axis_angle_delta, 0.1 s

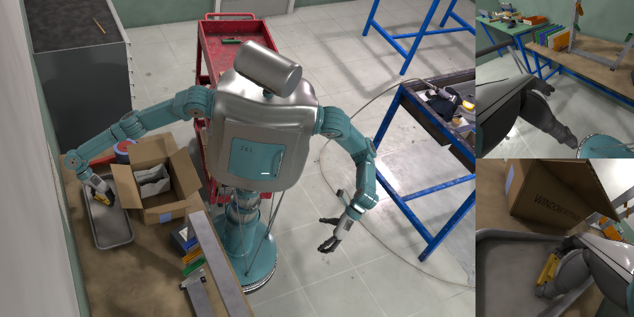R 180 -605 19, 4 0 -100, 35 94 1, 74, tips 15 -1 124, 21 89 125, 4 89 125. L 300 291 169, -17 -57 -81, -98 -1 21, 96, tips 15 12 123, 21 -106 124, 4 -106 125. Base. Camera 1226 -86 1526, -68 1 -73, -10 99 11

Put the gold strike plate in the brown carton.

right position: 0.0 0.0 0.0; gripper: 5.8; thumb: 0.1 1.8 0.0; index: 0.0 -1.1 0.0; middle: 0.0 -0.4 -0.1
left position: 0.0 0.0 0.0; thumb: 0.0 0.0 0.0; index: 0.0 0.0 0.0; middle: 0.0 0.0 0.0
base: 0.0 0.0 0.0
